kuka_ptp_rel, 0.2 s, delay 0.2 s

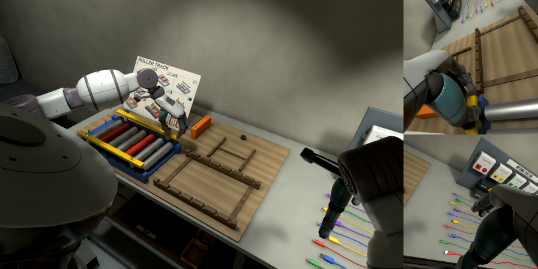R joints 105 59 -45 126 -111 102 -126, 634 -256 320, 0 0 -100, 100 0 0, 119, tips 21 -14 152, 30 130 154, 6 130 155. L joints 92 72 -56 95 105 -69 -40, 709 436 128, 0 0 -100, -54 84 0, 32, tips 22 -33 153, 30 -86 154, 6 -85 154. Torso joints 413. Base. Camera 128 -288 795, 59 55 -59, 72 -70 6

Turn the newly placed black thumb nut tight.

R: PTP_REL {A1 0.05, A2 0.22, A3 0.19, A4 0.36, A5 0.21, A6 0.07, A7 0.17}
L: PTP_REL {A1 -0.79, A2 2.47, A3 -0.09, A4 2.97, A5 -4.31, A6 5.21, A7 10.44}
L: GRIP(31.3)
L: SET_thumb({thumb_x -0.2, thumb_y -2.9, thumb_z 0.1})
L: SET_index({index_x 0.0, index_y 0.9, index_z 0.0})
L: SET_middle({middle_x 0.0, middle_y 1.0, middle_z 0.0})
